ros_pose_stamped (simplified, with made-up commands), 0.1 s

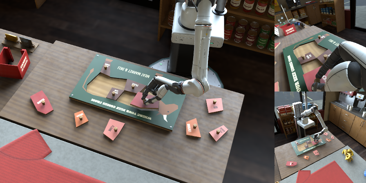R 634 -197 67, 38 -62 -68, -85 -52 0, 3, tips 22 48 177, 23 81 178, 9 64 89, -15 61 79, -31 59 72. Base. Camera 1728 -87 1487, -62 -9 -78, -15 99 1
pose: {position: {x: 0.6342, y: -0.1971, z: 0.0675}, orientation: {x: 0.799, y: -0.450, z: 0.348, w: 0.194}}
gripper: {position: 0.0030}
thumb: {thumb_x: 0.0217, thumb_y: 0.0483, thumb_z: 0.1765}
index: {index_x: 0.0226, index_y: 0.0810, index_z: 0.1784}
middle: {middle_x: 0.0093, middle_y: 0.0643, middle_z: 0.0892}
ring: {ring_x: -0.0145, ring_y: 0.0607, ring_z: 0.0793}
little: {little_x: -0.0311, little_y: 0.0594, little_z: 0.0720}
base: {forward: 0.0000, left: 0.0000, turn_left: 0.000}

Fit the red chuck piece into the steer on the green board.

pose: {position: {x: 0.6306, y: -0.1980, z: 0.0623}, orientation: {x: 0.801, y: -0.462, z: 0.338, w: 0.177}}
gripper: {position: 0.0000}
thumb: {thumb_x: 0.0238, thumb_y: 0.0625, thumb_z: 0.1724}
index: {index_x: 0.0247, index_y: 0.0674, index_z: 0.1734}
middle: {middle_x: 0.0092, middle_y: 0.0638, middle_z: 0.0893}
ring: {ring_x: -0.0145, ring_y: 0.0605, ring_z: 0.0793}
little: {little_x: -0.0303, little_y: 0.0590, little_z: 0.0724}
